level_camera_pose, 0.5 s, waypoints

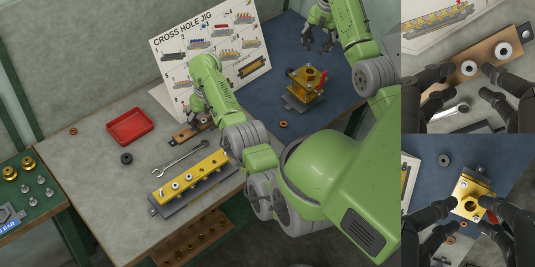R 374 986 1111, 0 100 0, 91 0 -40, 24, tips 18 -20 146, 18 20 147, -18 20 146, -18 -20 147. L 22 1180 947, 0 100 0, 99 0 14, 30, tips 19 23 147, 18 -23 146, -18 -23 146, -18 23 147. Base. Camera 1210, 1 79 61, 100 -1 0
R594746528500600500591500460024t500500500i500500500m500500500r500500500 L505795487500600500599500514030t500500500i500500500m500500500r500500500 B500500500

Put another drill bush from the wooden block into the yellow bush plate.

L506795487500600500599500514016t500494500i500509500m500509500r500493500
